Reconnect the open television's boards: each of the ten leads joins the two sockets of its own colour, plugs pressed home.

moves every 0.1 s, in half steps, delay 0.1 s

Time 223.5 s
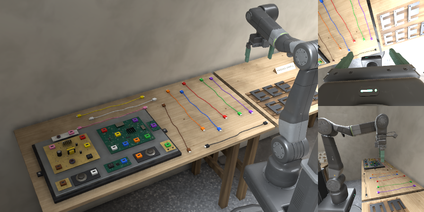C537 R626729640500600500596500529110e647670550

hold
R500496500
R500484500e500486500
R501470499e500468500
R501458499e501458499
R500448497e500458500
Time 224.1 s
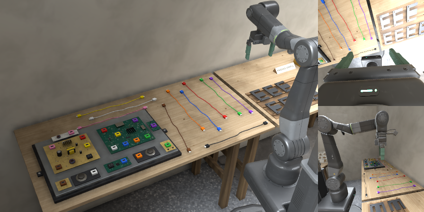C537 R626724640500600500596500529110e647667550

R499448499e500460500
R500456500e500460500
R501462499e500460500
R501462499e500460500
R501460499e500460500
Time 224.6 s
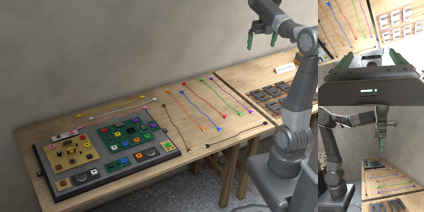C537 R626711640500600500596500529110e647656550

R500462500e500460500
R500460500e500460500
R499460499e500460500
R500464497e500460500
R501474499e500460500
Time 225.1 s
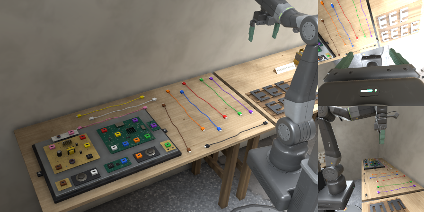C537 R626700640500600500596500529110e647645550

hold
hold
R500498500
hold
hold
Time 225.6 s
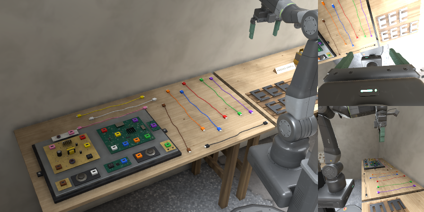C537 R626698640500600500596500529110e647640550

hold
B500505502
B501514505
B503526509
B504536513
B504545517
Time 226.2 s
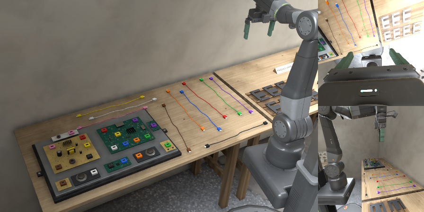C537 R617698638500600500595500531110e641640549

B504553520
B505559522
B505563524
B505565525
B505565525
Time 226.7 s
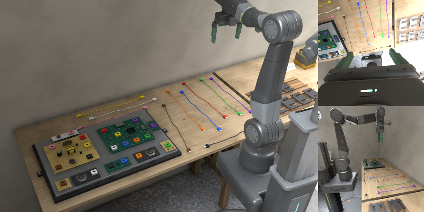C537 R578698628500600500592500538110e611640541

B505564524
B505561523
B504556521
B504549518
B504541515
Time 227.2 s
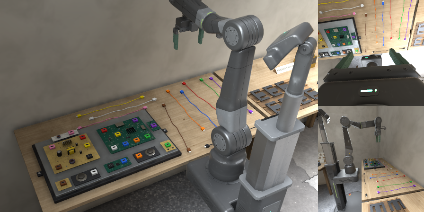C537 R536698612500600500589500546110e577640529

B503531512
B502520508
B501510504
hold
hold
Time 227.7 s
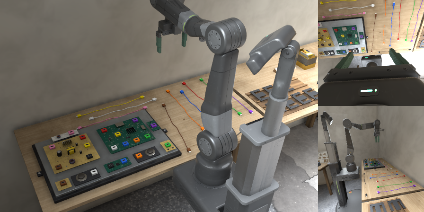C537 R522698606500600500587500549110e562640523

hold
hold
hold
E488500
E461501
E429501
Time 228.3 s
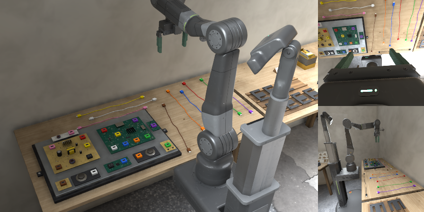C537 R522698606500600500587500549110e562640523

E406502
E402502
E421502
hold
hold
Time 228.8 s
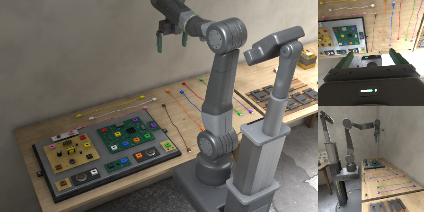C537 R522698606500600500587500549110e562640523

hold
hold
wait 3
R500512504504504497500
R500524509508508493500
R498534512515512490500
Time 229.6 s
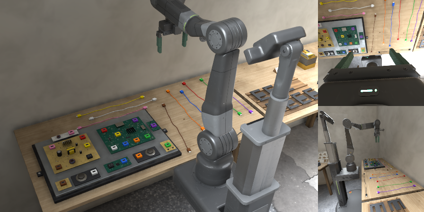C537 R522699607501600501588499548110e562640523

R496542516520514488500
R497548519524516488500
R498552521530516486489
R498554524532516487500
R497556528532514490474
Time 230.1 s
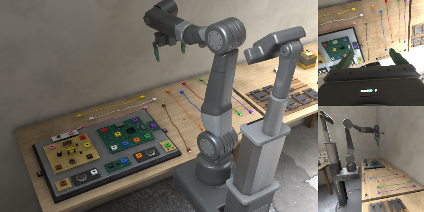C537 R521711612513597520592480534110e561640523

R496562534534510491500
R495566538537508495463
R494568545536506501500
R493570551535506507480
R492570562534504513500
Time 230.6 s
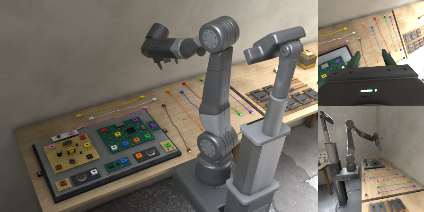C537 R520728622522585548593467515065e556640527

R490568570530504520484
R491568572522504530500
R493570569513502534500
R496582550505500532500
R499594531500502525500
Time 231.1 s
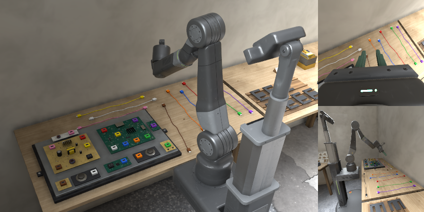C537 R517748640508575565599485505030e547644542

R501600514496502512500
R503604504497502501500
R502604501
R500602500
R500592500503498504500
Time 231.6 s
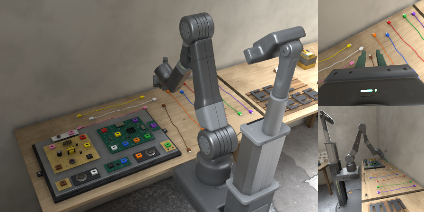C537 R516776644502577564600495504030e542654566

R501580498501498507500
R501558498498498508500
R501538498499498506500
R501518498500498504500
hold
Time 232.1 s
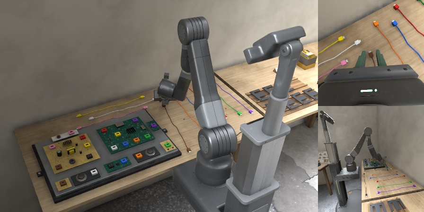C537 R516795644498577564600499505030e541665582

hold
hold
hold
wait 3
R499510497
R497522496
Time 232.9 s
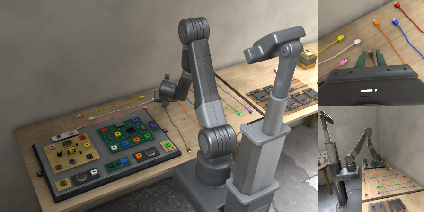C537 R517796644497577564600500505030e542666583

R499526497
R501520498
R501512498
hold
hold
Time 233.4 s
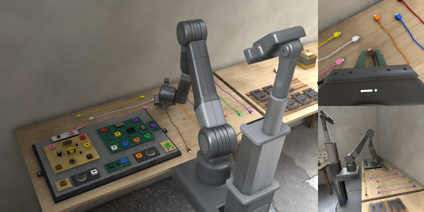C537 R516801644497577564600500505030e540670587

R501498498500500500470
hold
hold
hold
hold
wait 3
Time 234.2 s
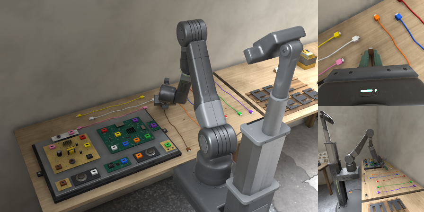C537 R516801644497577564600500505015e540670587

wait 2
R499482497501498498500
R497462496503496495500
R495446497508490489500
R493440496511484483500
R489438494512480477500
R488436493513478475500
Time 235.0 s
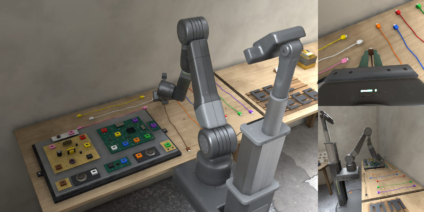C537 R515791643498574568599492513015e541663580

R485438494513476475500
R483438493516476474500
R480436491516478474500
R478436490514478474500
R478440490513478471500
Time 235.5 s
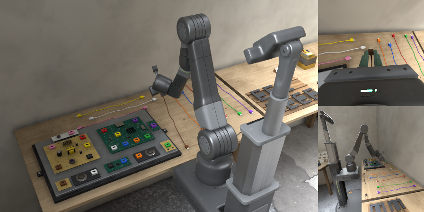C537 R511774642499565576589466530015e540655567

R475440491513480471500
R472440489512480473500
R470440488512480473500
R468440488513480471500
R465442488513480471500
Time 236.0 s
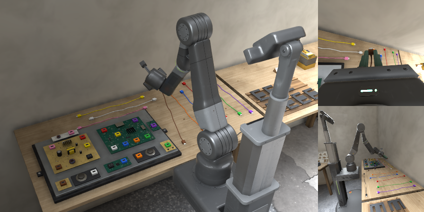C537 R503758639499555583569440541015e539650555

R462442486512480470500
R460442486512480470500
R457446484512480470500
R454448484510482469500
R449450484508482468500
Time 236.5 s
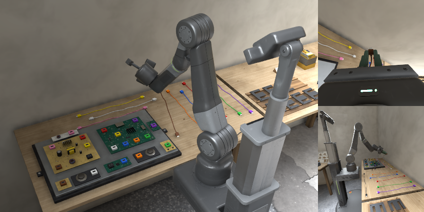C537 R492743635497547588541420544015e539647545

R446452482508482468500
R442456481508482468500
R441460480506482467500
R439464479504482466500
R437466478504482468500
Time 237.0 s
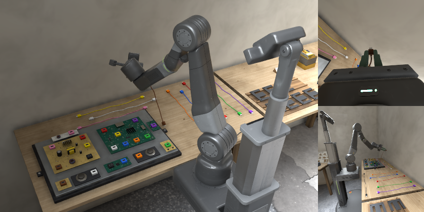C537 R477730631495542591507409542015e536646539

R434470479504484468500
R433474478502484467500
R433478478500484466500
R433480478498484465500
R431482477497482467500
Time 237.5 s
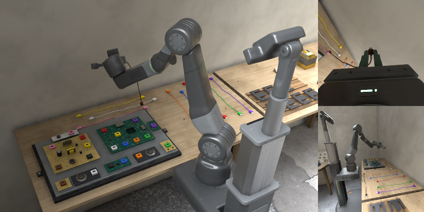C537 R458723625494542591472412539015e528648536

R429484476497482467500
R429488476496482469500
R429490476495482468500
R429492476493482467500
R429494476492482468500
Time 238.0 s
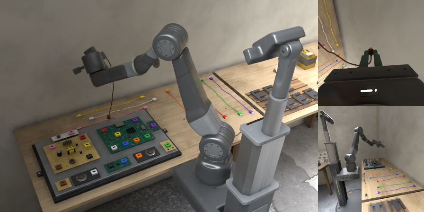C537 R438719618494547588440428534015e517653535

R429496476491480470500
R429496476491478470500
R431496477492478473500
R431498477491476475500
R431500477489476474500
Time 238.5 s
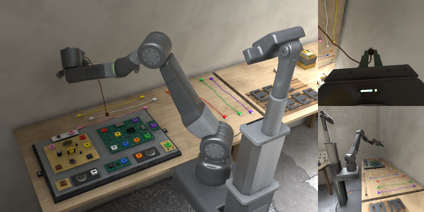C537 R418719612492556582417451526015e504660533

R431502477488474476500
R431502477490472476500
R435502477489472478500
R437504478490470481500
R437506478492468482500
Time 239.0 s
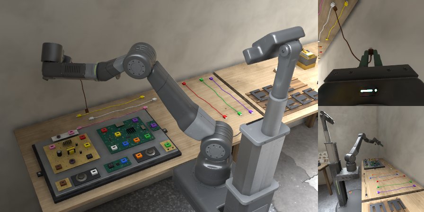C537 R398720605488567573404474507015e491671533

R440510477491468484500
R442512476491468484500
R446514478492466485500
R450520475494466486500
R455526474494466486500
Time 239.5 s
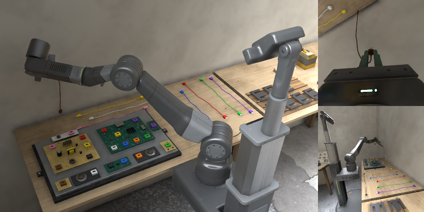C537 R381723599479576562403490479015e480684533

R462532469494470486500
R475544457498480487500
R488554442501490489500
R509554428506500492500
R528550418510508494500
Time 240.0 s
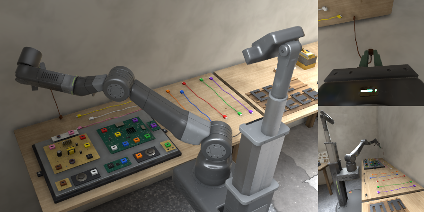C537 R372735589476581554409502458015e474693530

R540544412511508497500
R544542413511506497500
R548538414510504498500
R551536414511502501500
R551534414512498504500
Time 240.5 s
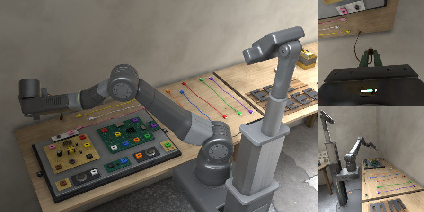C537 R381748566482575563407509463015e480682517

R551536414511496506500
R552538415508494506500
R551538416506492506500
R549540417505492507500
R548546419505490507500
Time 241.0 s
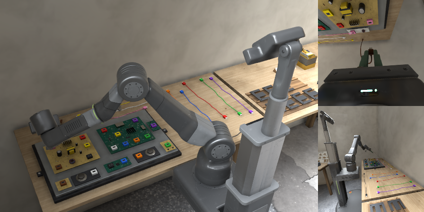C537 R395758542475568569409507460015e489673505

R545556424502490508500
R540562433501490507500
R532564449500492504500
R522562467498496504500
R511552483
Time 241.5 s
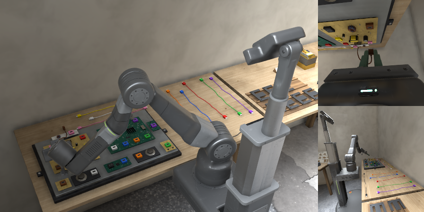C537 R406774523465564568412503452015e491673495

R506536494
R503518499
hold
R502498501
hold
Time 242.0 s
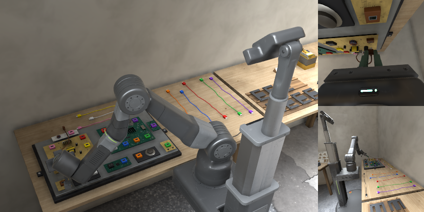C537 R407782520464564568413501452015e488677493

hold
hold
R504498502
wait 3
R501512503500498500500
R498524504
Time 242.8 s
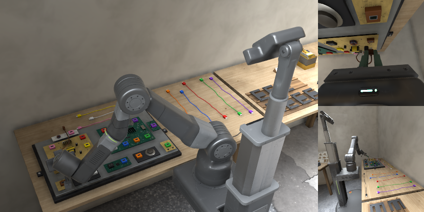C537 R407782520464564567413501451015e488677493

R499526502500498500500
R500522500
R502518501
R502518501
R502522501498500499500
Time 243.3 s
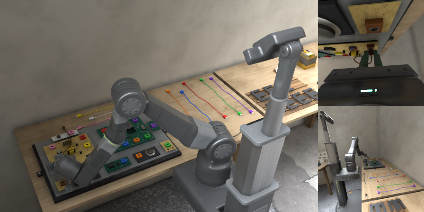C537 R407788521463564567413501450015e485680493

R502526501
hold
R502518501
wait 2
R503508504
R503500504
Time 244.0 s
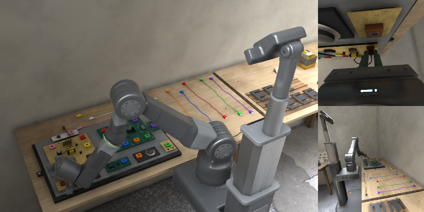C537 R407789520462563568413501451015e484682492

R504498502
hold
R502498501
hold
R502496501500500500515
hold
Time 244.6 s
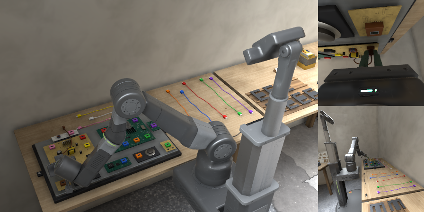C537 R407789520463565567413501450015e485681493

hold
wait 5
R502498501
hold
R502494501
R504474497499502502500
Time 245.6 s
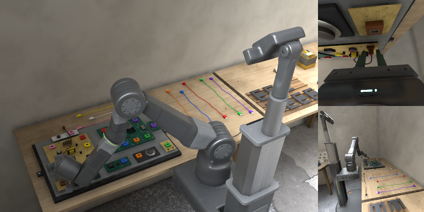C537 R407789521463564567413501450030e485681493

R505454498494504506500
R505448503491510513500
R502454513487518520500
R499462520483522523500
R497470523483522523500
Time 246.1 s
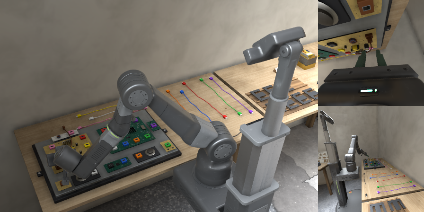C537 R407778522462565565409487460030e490674495

R498476526485524524500
R497478528484524526500
R497480528482524525500
R497482530483524523500
R496482532483526523500
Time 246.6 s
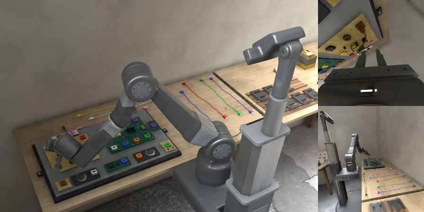C537 R406772529461567563409462485030e493670500

R496486532483526523500
R498488533486526522500
R498490533486524522500
R496490534484524521500
R497492535484526521500
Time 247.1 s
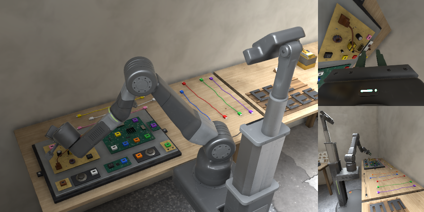C537 R405768538462568562419443513030e494668505

R496494534485526524500
R496496534485526524500
R497498535484526521500
R497500535484528521500
R497500535486528522500
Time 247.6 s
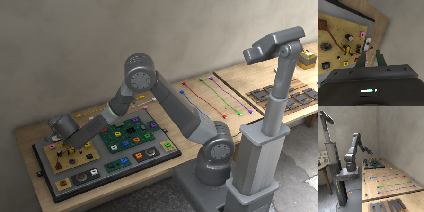C537 R403768547464570561439432541030e494668510

R497500535486526522500
R496502534486526522500
R497504535484526521500
R497504535484526521500
R497504535486528522500
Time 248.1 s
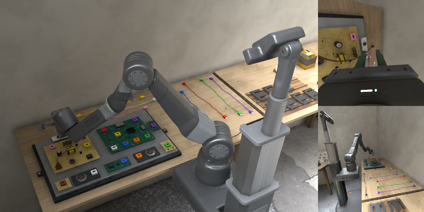C537 R402769557465571560466430563030e492669515

R496506534487528520500
R496506534487526520500
R497506535486526522500
R497508535486528522500
R497508535486528522500
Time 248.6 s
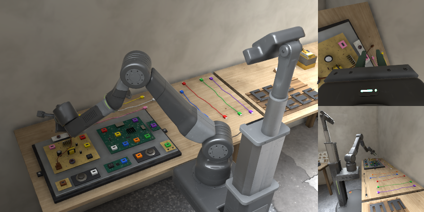C537 R400771566466573560498436577030e490671520

R496508532486528522500
R498508533486526522500
R497510535487526520500
R496512534487528520500
R496512532486528522500
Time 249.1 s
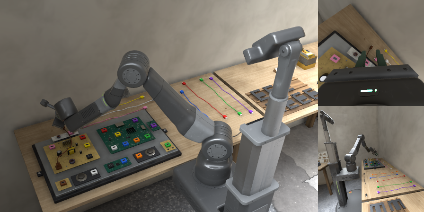C537 R398774576467574559531450581030e488674525

R497512530486528522500
R497514530487528520500
R496516532487528520500
R497518530486526522500
R498520529486526522500
